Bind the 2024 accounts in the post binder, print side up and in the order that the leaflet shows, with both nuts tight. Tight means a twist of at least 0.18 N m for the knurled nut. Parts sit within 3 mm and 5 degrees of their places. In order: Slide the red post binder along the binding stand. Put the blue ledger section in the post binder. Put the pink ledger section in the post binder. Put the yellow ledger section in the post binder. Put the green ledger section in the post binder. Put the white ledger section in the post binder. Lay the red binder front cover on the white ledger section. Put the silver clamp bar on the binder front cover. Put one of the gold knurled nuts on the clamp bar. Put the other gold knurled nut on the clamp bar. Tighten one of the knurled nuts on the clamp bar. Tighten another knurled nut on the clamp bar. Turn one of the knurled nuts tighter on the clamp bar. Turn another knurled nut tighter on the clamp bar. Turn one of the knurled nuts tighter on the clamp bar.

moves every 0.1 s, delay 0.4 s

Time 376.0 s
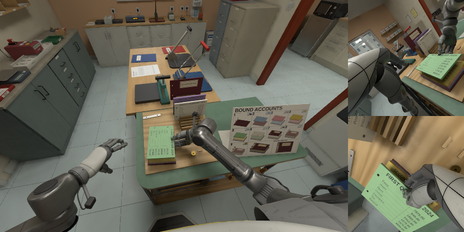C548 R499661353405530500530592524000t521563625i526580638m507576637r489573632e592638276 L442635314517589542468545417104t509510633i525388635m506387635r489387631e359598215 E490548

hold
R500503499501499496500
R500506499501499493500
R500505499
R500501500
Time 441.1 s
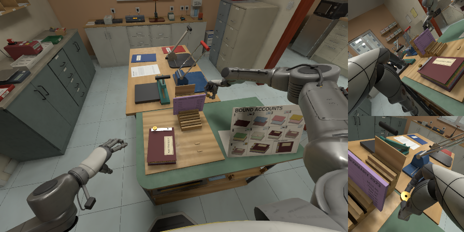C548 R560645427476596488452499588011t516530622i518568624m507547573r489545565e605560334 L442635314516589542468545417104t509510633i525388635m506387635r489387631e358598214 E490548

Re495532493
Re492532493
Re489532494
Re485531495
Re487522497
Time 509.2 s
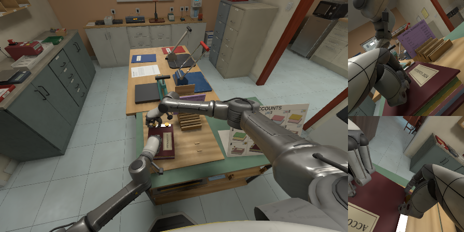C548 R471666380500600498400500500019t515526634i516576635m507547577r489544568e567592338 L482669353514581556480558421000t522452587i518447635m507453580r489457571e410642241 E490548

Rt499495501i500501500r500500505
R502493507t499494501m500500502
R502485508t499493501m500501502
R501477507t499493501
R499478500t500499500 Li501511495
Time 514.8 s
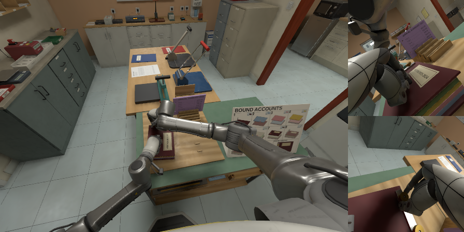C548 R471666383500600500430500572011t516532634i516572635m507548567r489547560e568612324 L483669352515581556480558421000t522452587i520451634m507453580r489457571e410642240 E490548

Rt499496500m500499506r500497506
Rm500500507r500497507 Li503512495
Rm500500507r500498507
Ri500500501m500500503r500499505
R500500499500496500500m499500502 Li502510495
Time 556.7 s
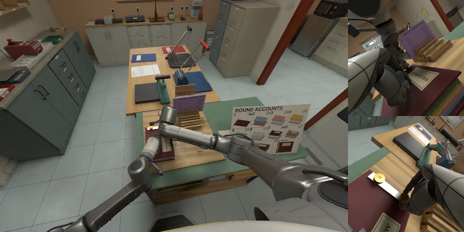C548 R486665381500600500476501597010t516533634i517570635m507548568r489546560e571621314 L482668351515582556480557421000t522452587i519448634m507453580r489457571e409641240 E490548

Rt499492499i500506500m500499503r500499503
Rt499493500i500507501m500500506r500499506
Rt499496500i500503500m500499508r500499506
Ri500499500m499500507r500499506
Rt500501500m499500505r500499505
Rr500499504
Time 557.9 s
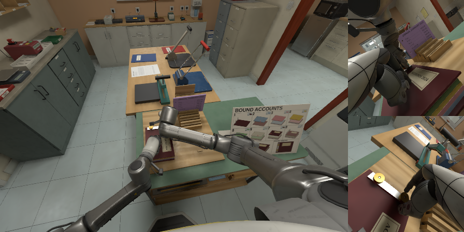C548 R486665381500600500476501597020t514526634i516576635m507547579r489544571e571621314 L482668351515582555480557421000t522452587i519448634m507453580r489457571e409641240 E490548

R502499499499482501500
R502499499500482500500
R501498499500483500500
R501498499500483501500
R500499499500482501500
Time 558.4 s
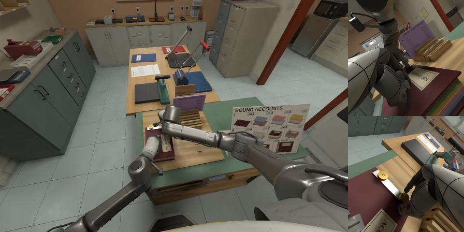C548 R486665381500600500457500591020t514526634i516576635m507547580r489544571e574619316 L482668351515582556480557421000t522452587i519448634m507453580r489457571e409641240 E490548

R501499500500482500500e510481513
R501498500499484500500
R501499499499490501500
hold
hold
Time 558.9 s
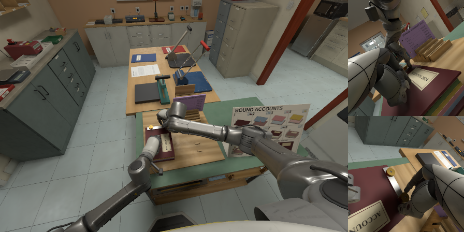C548 R486665381500600500433500574020t514526634i516576635m507547580r489544571e581613320 L482668351515582556480557421000t522452587i519448634m507453580r489457571e409641240 E490548

hold
Rt500501500i500499500
Rt501504500i500495500
R499499499t501508500i500492500
Rt501510500i500490500
Rt500506499i501494499
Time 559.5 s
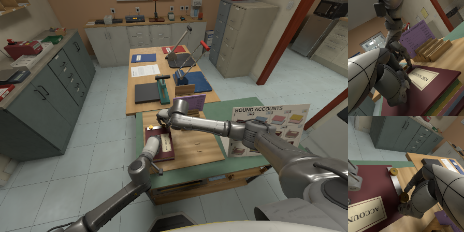C548 R486665381500600500423500563020t514526634i516576635m507547580r489544571e584608323 L482668351515582556480557421000t522452587i519448634m507453580r489457571e409641240 E490548

Rt501514495i503484494m500500497r500500497
Rt503526490i505474489
Rt503527489i505472488m500500496r500500497
Rt503529489i504470488m500500497r500500497
Rt503528489i500469487m500500497r500500497
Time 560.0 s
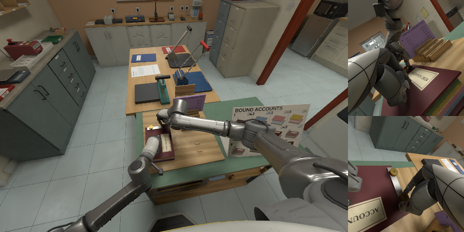C548 R486665381500600500423500563010t516532634i517570636m507547580r489544571e583608323 L482668351515582555480557421000t522452587i519448634m507453580r489457571e409641240 E490548

Rt503526490i494471487m500500497r500501497
Rt504527489m500500497r500501497
R498499497500501500500t501518493i503483492m500500497r500501497 Li500499500
R498499498500508500500t501515494i503485494m500500497r500501497
R498499497500515500500t498490504i497510504m500500508r500498508 Li500499500
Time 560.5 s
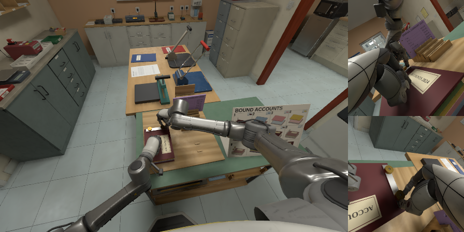C548 R486665381500600500423500564000t517539632i517562633m507547574r489544565e583608323 L482668350515582555480557421000t522452587i519449634m507453580r489457571e409641239 E490548

R498499496500519500500t498493503i496507502
R498499497500520499500t498491503i496508502m500500507
R499499499500520499500i498503501m500500502
R499499499501517500500i499501501m500500501 Li499497501
R500500499t500498500
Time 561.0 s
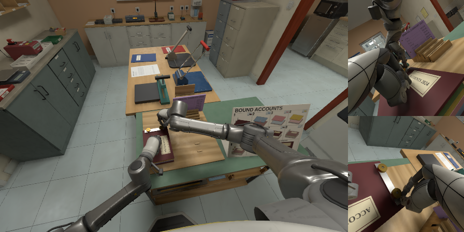C548 R486665381500600500433500574000t518543632i520560634m507546575r489544566e582611321 L482668350514582555480557421000t522453587i519450634m507453580r489457571e409641239 E490548

Rt500499500 Li499496501
R500499499500500500500
Rt499495501i499504500 Li499496501
Rt498491500i499507499
Rt498486500i500510500 Li499495502
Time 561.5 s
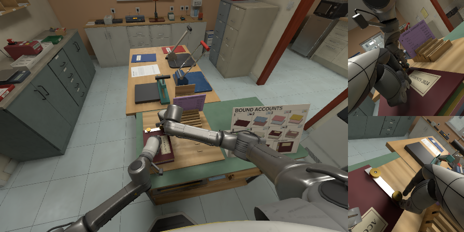C548 R486665381500600500454500589004t516536634i517565636m507547580r489543571e576618316 L482668351515582555480557421000t522453587i519449634m507453580r489457571e409642240 E490548

Rt499491500
Rt500497500 Li500498501
Rt500502500 Li500502499
hold
Li500501500
hold
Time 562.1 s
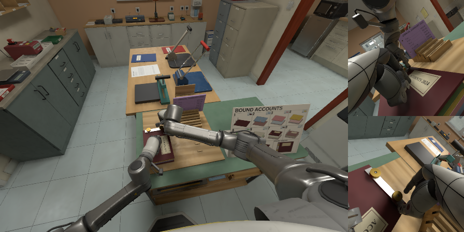C548 R486665381500600500454500589018t514525634i516573635m507547580r489543571e576618316 L482668351515582555480557421000t522452587i518447635m507453580r489457571e409641240 E490548

hold
R498493496500493500500
R496487493500486500500
R496488493500482500500
R497493495500481500500
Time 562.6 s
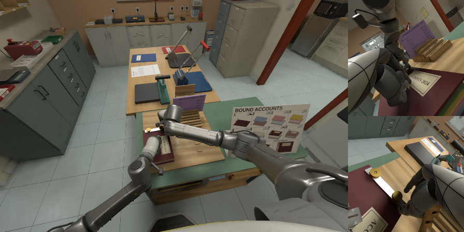C548 R486665381500600500454500589019t514526634i517575636m507547580r489543571e576618316 L482668351515582556480557421000t522452587i519449634m507453580r489457571e409641240 E490548

R498496496500480500500
R498498497500480500500
R499499497499480500500
R499498497499480501500
R499498498500480501500
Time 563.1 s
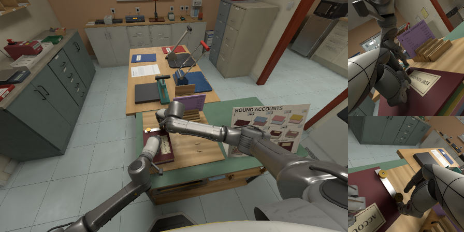C548 R484662379500600500437500578019t514526634i517575636m507547580r489543571e580613320 L482668351515582556480557421000t522452587i519448635m507453580r489457571e409641240 E490548

R499499498500480500500
R500499498499480500500
R500499498499480500500
R500499499500480500500
R500499499500480500500
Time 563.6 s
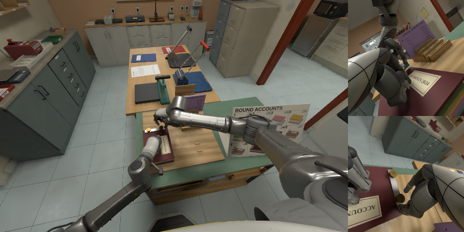C548 R483661378500600500414500550019t514526634i517575636m507547580r489543571e584604326 L482668351515582556480557421000t522452587i519448635m507453580r489457571e409641240 E490548

R500499498499481500500
R500499499499481500500
R500499499499480500500
R500499499500480500500
R500501499500480500500
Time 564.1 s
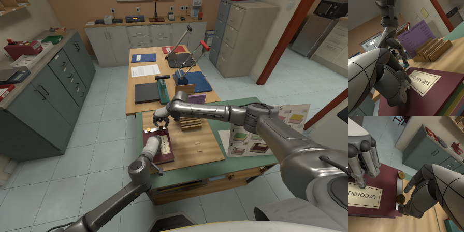C548 R483661377500600501401500512019t514526634i517575636m507547580r489543571e583594333 L482668351515582556480557421000t522452587i519448635m507453580r489457571e409642240 E490548

R500503499500481500500
R500507499499483500500
R500510499499485499500
R500507499500491499500
hold
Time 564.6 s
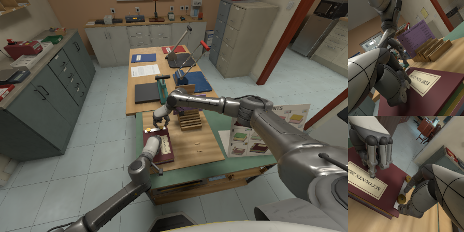C548 R483662377500600501403500476019t514526634i517575636m507547580r489543571e576589337 L482668351515582556480557421000t522452587i519448635m507453580r489457571e409642240 E490548

hold
Rt500502500i499498500
Rt501506500i500494500
R500500500i500494500
Rt501505500i500493500
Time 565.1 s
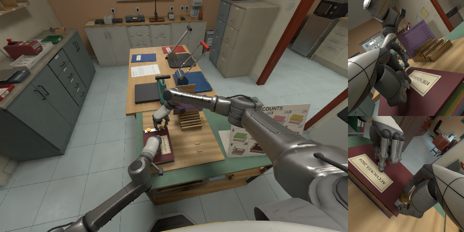C548 R483665377500600500410500456019t514526634i517575636m507547580r489543571e569590337 L482668350515582555480557421000t522452587i519448635m507453580r489457571e409641240 E490548

Rt500504500i500493500
Rt500500499i500497499
Rt501512497i502486496m500500499r500501499
Rt502522492i504476491m500500496r500500497
Rt503528490i505470488
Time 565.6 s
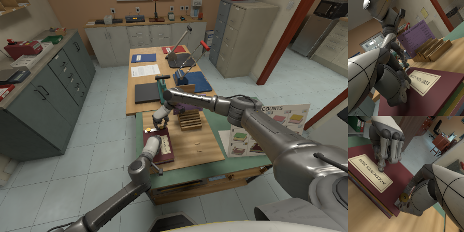C548 R483665377500600500410500457011t515531634i517571636m507547580r489543571e568590338 L482668351515582556480557421000t522452587i518448635m507453580r489457571e409642240 E490548

Rt503528489i505470487m500500496r500500497
Rt503528489m500500497r500500497
Rt502527490m500500497r500500497
R502500498500501500500t503526490i502471488m500500497r500501497
R502500498500508500500t503526490i501472488m500500497r500501497
R502500499501515500500t503525491i503473489m500500497r500501497e514499499
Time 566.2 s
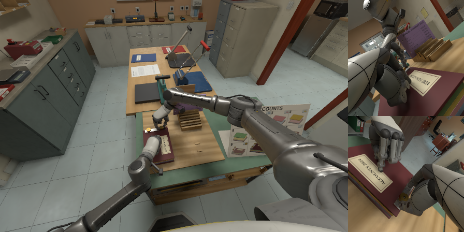C548 R483665377500600500410500457008t516534634i520569636m507547576r489543568e568590337 L482668351515582555480557421000t522452587i519448635m507453580r489457571e409641240 E490548

R502500499501519500500t503524491i504474490m500500497r500501497
R502500498500520500500t503524492m500501497
R502500499500520500500t503524492i504475491r500501499
R501500498500519500500t503523492i501475490r500502499
R502500498500512500500
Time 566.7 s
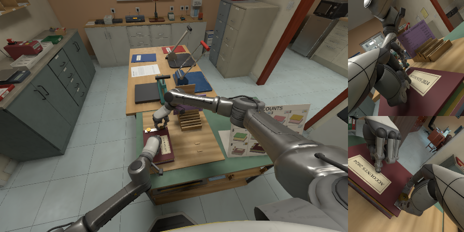C548 R483665377500600500406500467008t516533634i520568636m507547571r489544563e572590337 L482668351515582555480557421000t522452587i518448635m507453580r489457571e409641240 E490548

Rt503523492i504476491m500501499
Rt503522492
R501500499501501500500t503523492
Rt503523492
Rt503523492
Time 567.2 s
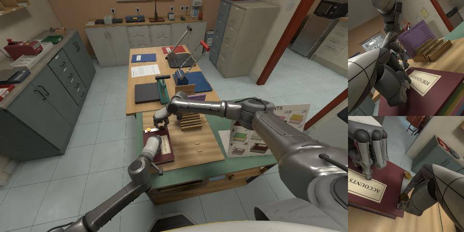C548 R483665377500600499400500497009t516533634i516569636m507548568r489547560e579591335 L482668351515582556480557421000t522452587i518448635m507453580r489457571e409641240 E490548

Rt502518495i503481494
Rt501506498i501493498
Rt500499500i500501500
hold
Rt500499500
Ri500501500
Rt500497500i500502500
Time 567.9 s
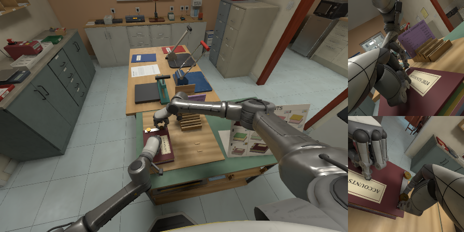C548 R483665377500600500400500498010t516533634i516568636m507549567r489547560e579592335 L482668351515582556480557421000t522452587i518448635m507453580r489457571e409642240 E490548

Rt499494500i500506500m500498503r500498503
Rt499495500i499507499m500498507r500497507
Rm500499509r500497507
R500499499i500504500m500499507r500499506
Rm500500506r500500504
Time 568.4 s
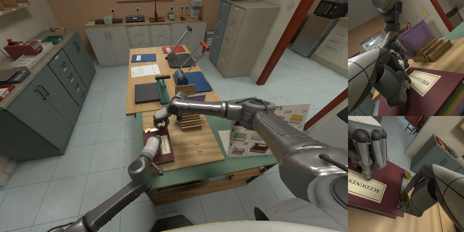C548 R483665377500600500400500498014t515530634i517572636m507549567r489547560e579592335 L482668351515582556480557421000t522452587i518448635m507453580r489457571e409642240 E490548

Rm500500502r500500503
Rm499501502
Ri500499500
Ri500498500r500500501
Rm500500501
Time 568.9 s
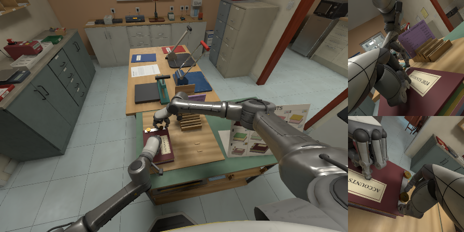C548 R483665377500600500400500499020t515526634i516578635m507546579r489544570e580592335 L482668351515582555480557421000t522452587i518448635m507453580r489457571e409641240 E490548

R500499499500499500500i500498500
R501500499500492500500i500498500
R501500499500485500500
R500500499500482499500
R500500499500481499500i500498500
R500500499500481499500
R500500499500482500500
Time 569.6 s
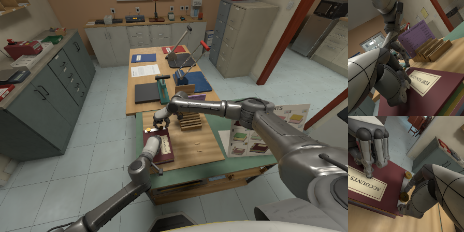C548 R483665377500600500400500491020t514526634i516577635m507547580r489544571e579591335 L482668351515582556480557421000t522452587i518448635m507453580r489457571e409642240 E490548

R500500498500489500500
hold
hold
R501499499500500499500
hold
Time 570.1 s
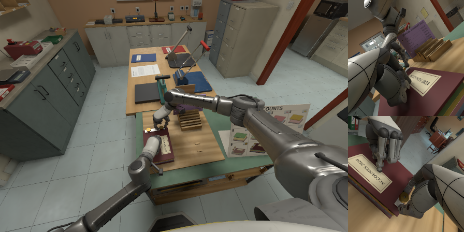C548 R483665378499600500409499459019t514526634i516575635m507547580r489544571e570590337 L482668351515582556480557421000t522452587i518448635m507453580r489457571e409641240 E490548

Ri499499500
Rt500501500
Rt501504500i500496500
Rt501508500i500492500
Rt502510500i501490500
Rt500506498i501492498m500500499r500500499
Rt501515495i503483494m500500497r500500497
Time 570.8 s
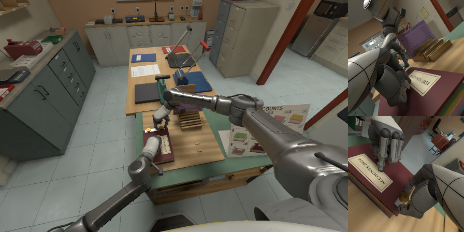C548 R483665377500600500409500458019t515526634i516575635m507547580r489544571e569589338 L482668351515582555480557421000t522452587i518448635m507453580r489457571e409641240 E490548

Rt503526489i505473488m500500496
Rt503528489i505471488r500500497
Rt503528489i504470488m500500497r500500497
R501499498500500500500t503528489m500500497r500500497
Rt503528489m500500497r500501497
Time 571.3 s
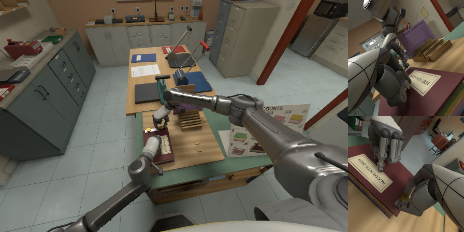C548 R483665377500600500409500458010t516533634i516571636m507547579r489544571e569590338 L482668351515582556480557421000t522452587i518448635m507453580r489457571e409642240 E490548

Rt503528489m500500497r500501497
R501500499500502500500t503529488m500500497r500501497
R501500499500508500500t503529488m500500497r500501497
R502499498500515500500t503529488m500500497r500501497e513499499
R502499499500519500500t503529488m500501498r500501498
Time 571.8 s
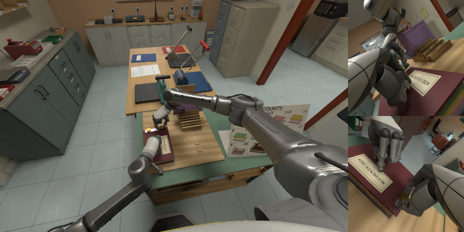C548 R483665377500600500409500458008t516534633i517569635m507547573r489544565e569590338 L482668351515582556480557421000t522452587i518448635m507453580r489457571e409641240 E490548

R501500499500521500500t503528488m500501498r500501499
R501500500501521500500t503528489m500501499
R501499501501519500500t503528489
R501499501501512500500t503528489
Rt503528489
